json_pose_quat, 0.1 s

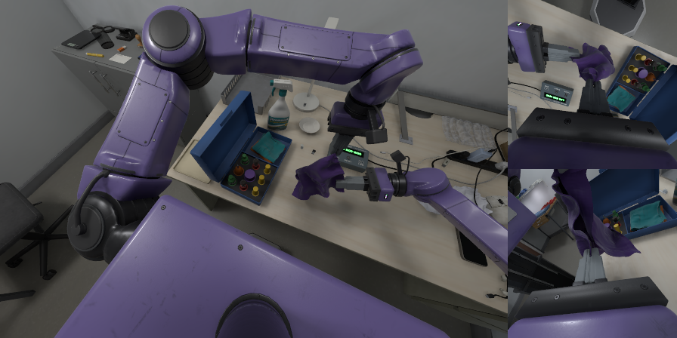R 413 -129 210, -23 91 -34, 94 11 -32, 2. L 438 -63 324, -9 -6 -99, -20 98 -4, 3. Base. Head 25 62. Camera 109 27 698, 43 20 -88, 42 -91 0
{"right": {"position": [0.413, -0.129, 0.210], "rotation": [0.507, -0.609, -0.547, -0.270], "gripper": 0.002}, "left": {"position": [0.438, -0.063, 0.324], "rotation": [0.049, 0.100, -0.993, 0.025], "gripper": 0.003}, "base": [0.000, 0.000, 0.000], "head": [0.435, 1.082]}

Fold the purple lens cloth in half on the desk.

{"right": {"position": [0.412, -0.135, 0.220], "rotation": [0.470, -0.622, -0.571, -0.257], "gripper": 0.003}, "left": {"position": [0.433, -0.057, 0.320], "rotation": [0.055, 0.186, -0.980, 0.032], "gripper": 0.001}}
